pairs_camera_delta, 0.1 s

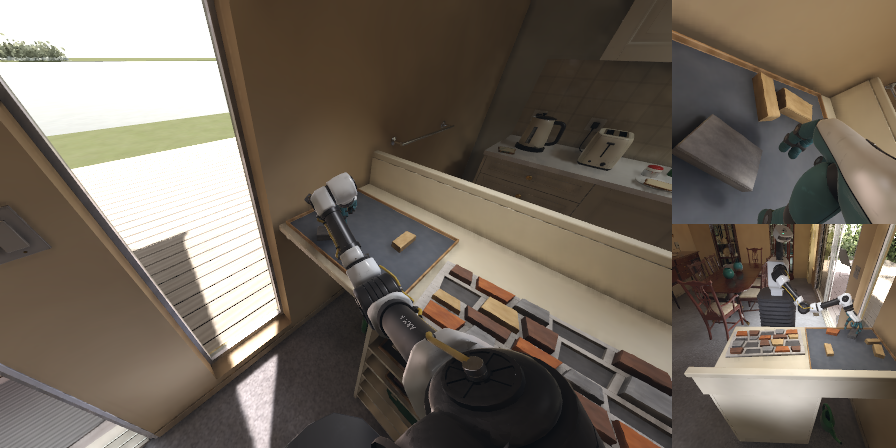R 33 -11 831, 19 77 61, -6 -61 79, 68, tips 15 5 125, 23 88 125, 6 88 126, -10 40 66, -22 39 60. Base. Head -38 36. Camera 1463, 2 -79 -61

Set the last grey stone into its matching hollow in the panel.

position x=+0 y=+0 z=+0 rotation rx=+0.0 ry=-0.1 rz=+0.0 grip=+1 thumb thumb_x=+0 thumb_y=+0 thumb_z=+0 index index_x=+0 index_y=+0 index_z=+0 middle middle_x=+0 middle_y=+0 middle_z=+0 ring ring_x=+0 ring_y=+0 ring_z=-1 little little_x=+1 little_y=+0 little_z=-1 | base forward=-5 left=-8 turn_left=+2.9 | head pan=+0.1 tilt=+0.0
